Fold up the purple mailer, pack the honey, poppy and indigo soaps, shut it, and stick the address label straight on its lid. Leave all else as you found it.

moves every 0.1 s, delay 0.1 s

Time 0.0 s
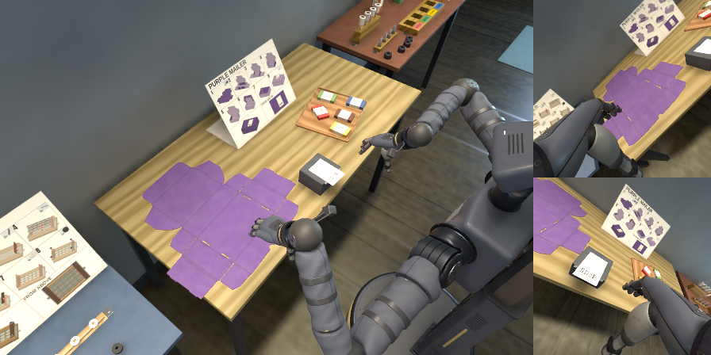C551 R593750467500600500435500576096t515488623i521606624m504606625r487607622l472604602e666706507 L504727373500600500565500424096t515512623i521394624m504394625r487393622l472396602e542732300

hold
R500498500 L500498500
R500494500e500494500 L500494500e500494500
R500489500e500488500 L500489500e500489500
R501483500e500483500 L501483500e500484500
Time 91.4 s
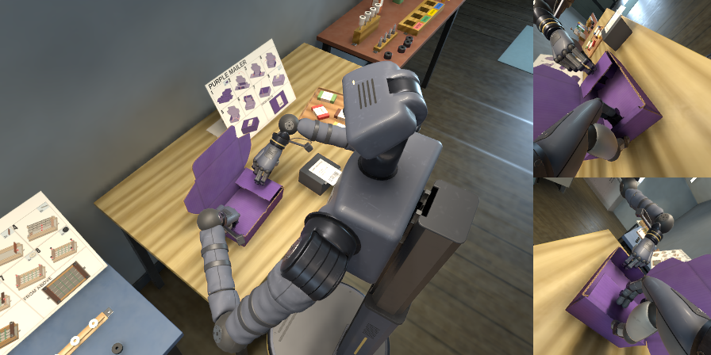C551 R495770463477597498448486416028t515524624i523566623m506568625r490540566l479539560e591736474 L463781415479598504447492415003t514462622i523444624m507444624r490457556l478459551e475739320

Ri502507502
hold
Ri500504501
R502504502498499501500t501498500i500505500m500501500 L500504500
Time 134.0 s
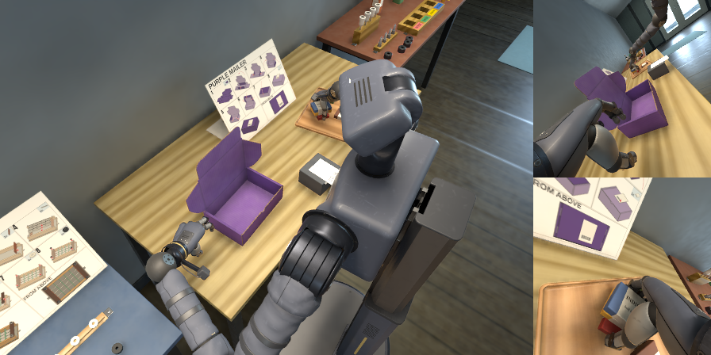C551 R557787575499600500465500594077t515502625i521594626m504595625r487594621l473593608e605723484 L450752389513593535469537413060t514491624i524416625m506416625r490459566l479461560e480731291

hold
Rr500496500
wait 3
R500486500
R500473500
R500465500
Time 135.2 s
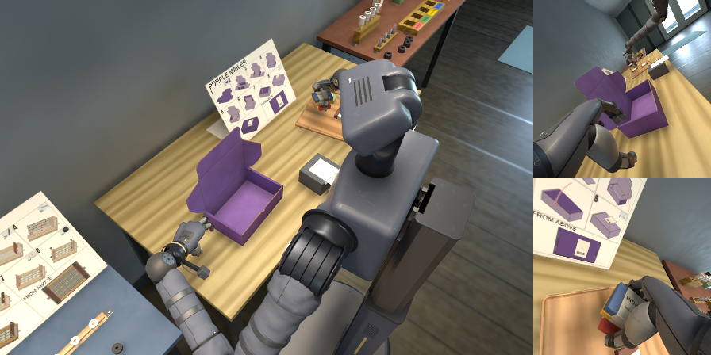C551 R557771574499600500464500593077t516502625i521594626m504594625r487594622l473592608e611718485 L450752389513593535469537413060t514491624i524416625m506416625r490459566l479461560e480731291

R493482465500491500500
R492488460500490500500
R491490459499490500500
R490492460499490500500
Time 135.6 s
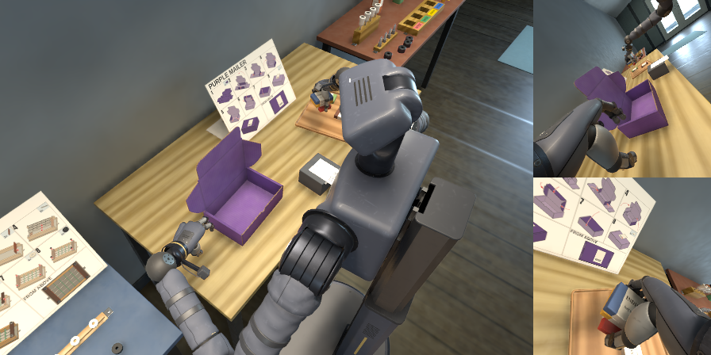C551 R554763560499600501453499589077t515502625i521594626m504594625r488594621l473592608e621716480 L450752389513593535469537413060t514491624i524416625m506416625r490459566l479461560e480731292

R492493464500491500500
R495495476500494500500
R498497489499497500500t498520500
R499498497
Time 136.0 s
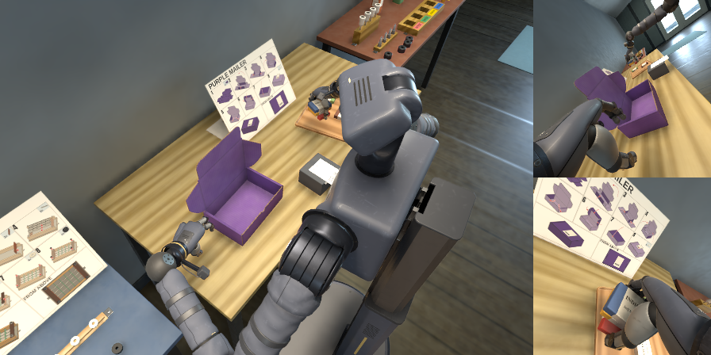C551 R551760545500600501443499582077t515502625i521594626m504594625r488594621l473592608e627717474 L450752389513593535469537413060t514491624i524416625m506416625r490459566l479461560e480731292

hold
hold
hold
R490499476500494500500 L498496502502499497500t501498500
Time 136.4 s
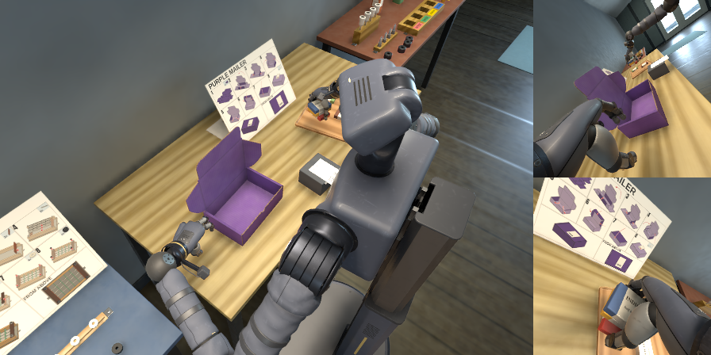C551 R550760545500600499442500582077t515502625i521594626m504594625r488594621l473592608e627717474 L450752389513593535469537413060t514491624i524416625m506416625r490459566l479461560e480731291

R479500453500487500500 L496492505503499495500i500502500m500502500
R475500443500484500500 L496491505504499494500
R475499443501484500500 L496491505504499494500
R476499443500484500500 L496491506503498494500
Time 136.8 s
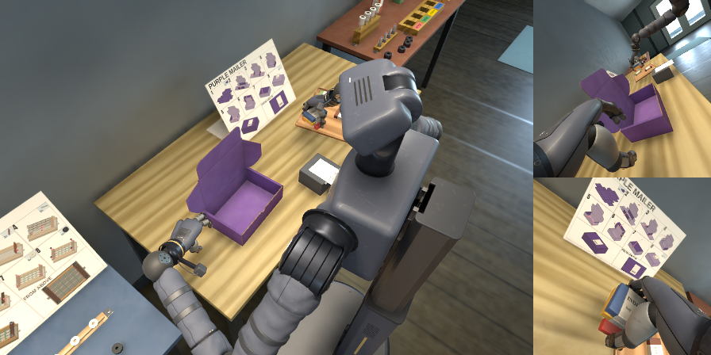C551 R543760529500600499430500572077t514502625i521594626m504594625r488594621l473592608e629718471 L449749391518590539472542414057t515489624i524417625m506417625r490459566l479461560e479732294

R476500444500485500500 L496491507503498494500
R476500445500485500500t501520500 L496491506504499494500
R476499444499484500500 L496491506504499494500
R476499444499484500500 L496491506504499494500
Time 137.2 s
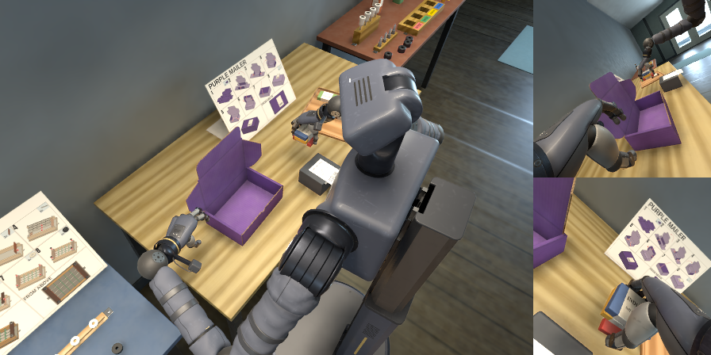C551 R533761505500600500416500554077t514502625i521594626m504594625r488594621l473592608e630720468 L447745394525586544478549416056t515489624i524418625m506418625r490459566l479461560e478733297

R476500445500485501500 L496492506504499494500
R475500445500486501500 L496491506504498494500
R475499445499489500500 L496491506503498494500
R472498446499494500500 L496491506503499494500
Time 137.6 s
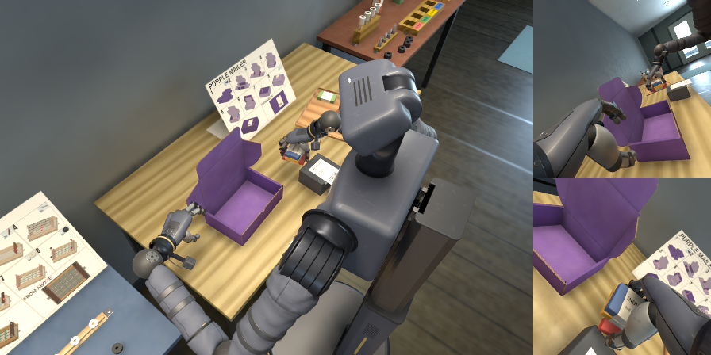C551 R522761481500600500406500534077t515502625i521594626m504594625r488594621l473592608e624724468 L446741397532581549485555418056t515489624i524418625m506418625r490459566l479461560e477734300

R470499447 L496492506504499494500
R468499449500502500500 L496492506504499494500
R467498452500504500500 L496491506504498494500
R464498463500505500500 L496491506504498494500
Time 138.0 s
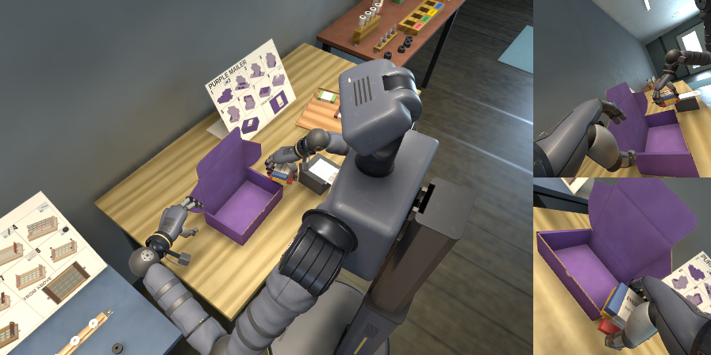C551 R509761458500600500405500530077t515502625i521594626m504594625r488594621l473592608e608739462 L444737400538575554492561421056t515489624i524418625m506418625r490459566l479461560e476735304

R461500477500506500500 L496492506503499494500
R459501491499506501500 L496492506503499494500
R461503500499505501500 L497492507504499494500
R469512503500504500500 L497491507504498494500
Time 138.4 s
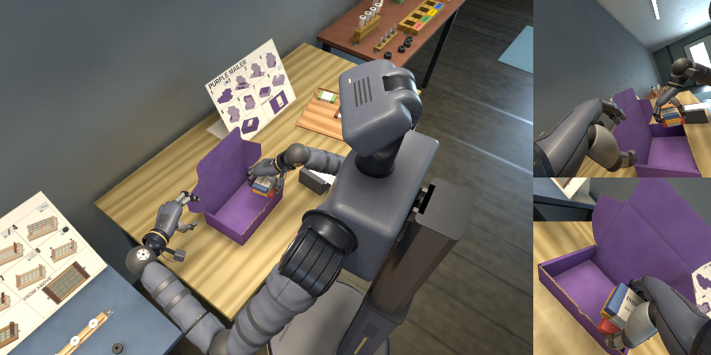C551 R492761447500600500407500538077t515502625i521594626m504594625r488594621l473592608e586748452 L443733403544569558499565424056t515489624i524418625m506418625r490459566l479461560e475736307

R479522502 L497491506504498494500
R490529501 L497491506503499494500
R498533500500501501500 L497491506503499494500
R501535501 L497491507504499494500
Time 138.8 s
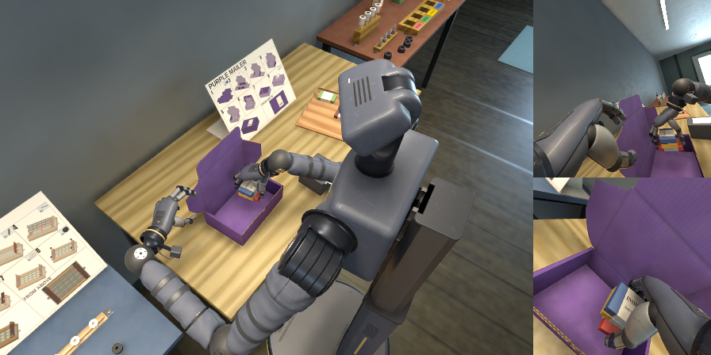C551 R482770448500600500409500541077t515502625i521594626m504594625r488594621l473592608e579749449 L441729406549561563507569428056t515489624i524418625m506418625r490459566l479461560e475737311

R501533501 L496492508503499493500
R501523500 L494495518497504486500
R501512500 L491499528492509479500
R500507500 L489500532490510478500
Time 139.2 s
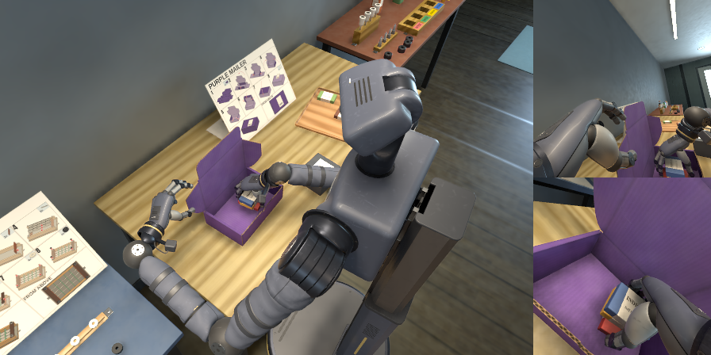C551 R482784448500600500409500542077t515502625i521594626m504594625r488594621l473592608e584750447 L440726411557552563516568429056t515489624i524418625m506418625r490459566l479461560e472737316

R500506501 L490501529490509480500
R500504500 L494500518494506487500
L498499508497503494500
hold
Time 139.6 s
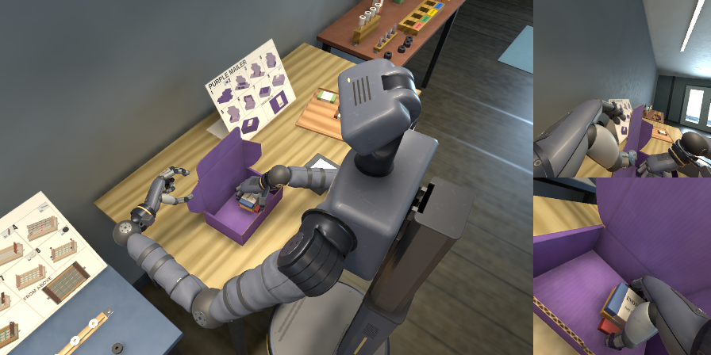C551 R482787448500600500409500542077t515502625i521594626m504594625r488594621l473592608e584750446 L436726422578540548523553418056t515489624i524418625m506418625r490459566l479461560e463731331

hold
hold
hold
R500500500t499529498i500485501m501491500r500494501 L508501512500501499500
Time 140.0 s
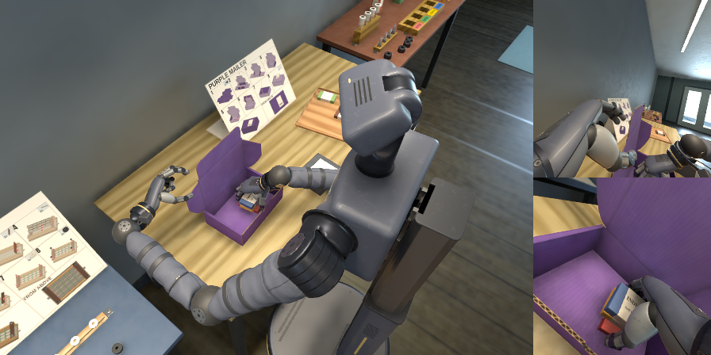C551 R482787448500600500409500542077t515502625i521594626m504594625r488594621l473592608e584750446 L436725423579539547523552417056t515489624i524418625m506418625r490459566l479461560e462730332

R500502500t500531497i500484500 L515502523500503498500
R501504500t500532497 L518502529499504498500
R501505500r500495500 L518502529499504499500
R501506500 L518503529499504499500
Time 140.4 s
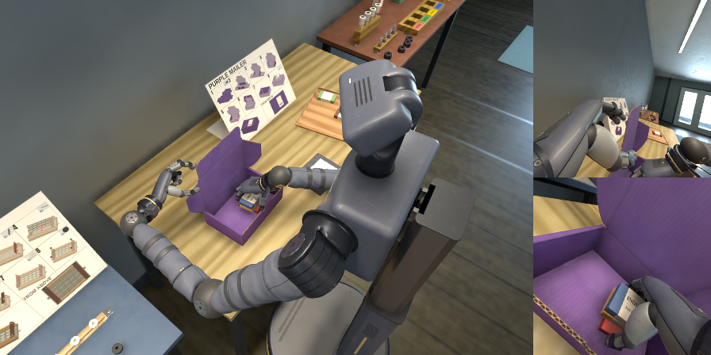C551 R482787448499600500409499542076t515502625i521593626m505594626r488593622l473592608e584750446 L442726430582538543521551416056t515489624i524418625m506418625r490459566l479461560e463731338

R501507500 L516503526500503500500
R501507500 L510501516506502509500
R501507500 L504501505513501519500
L501501500516500524500
